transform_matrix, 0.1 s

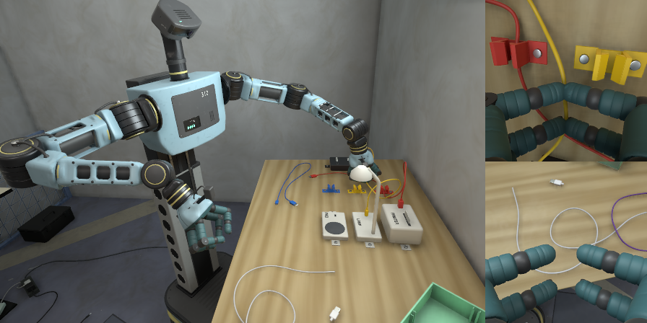R 473 -291 171, 65 17 -74, 25 -97 0, 16, tips 19 -16 109, 19 16 109, -19 16 109, -19 -16 109. L 586 373 25, 20 11 -97, -85 -48 -23, 0, tips 19 4 110, 19 -7 111, -19 -6 111, -19 5 110. Base. Camera 860 -629 617, -60 67 -43, 77 62 -11
right matrix: 0.719 0.255 0.646 0.473 0.190 -0.967 0.170 -0.291 0.668 0.000 -0.744 0.171; gripper: 0.016; thumb: 0.019 -0.016 0.109; index: 0.019 0.016 0.109; middle: -0.019 0.016 0.109; ring: -0.019 -0.016 0.109
left matrix: 0.492 -0.847 0.202 0.586 -0.871 -0.479 0.113 0.373 0.001 -0.231 -0.973 0.025; gripper: 0.000; thumb: 0.019 0.004 0.110; index: 0.019 -0.007 0.111; middle: -0.019 -0.006 0.111; ring: -0.019 0.005 0.110
base: 0.000 0.000 0.000

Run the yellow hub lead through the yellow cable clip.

right matrix: 0.719 0.255 0.647 0.473 0.190 -0.967 0.170 -0.291 0.668 0.001 -0.744 0.171; thumb: 0.019 -0.016 0.110; ring: -0.019 -0.016 0.110
left matrix: 0.492 -0.847 0.202 0.585 -0.871 -0.481 0.104 0.372 0.009 -0.227 -0.974 0.025; thumb: 0.019 -0.004 0.104; index: 0.019 0.004 0.102; middle: -0.019 0.005 0.102; ring: -0.019 -0.004 0.102
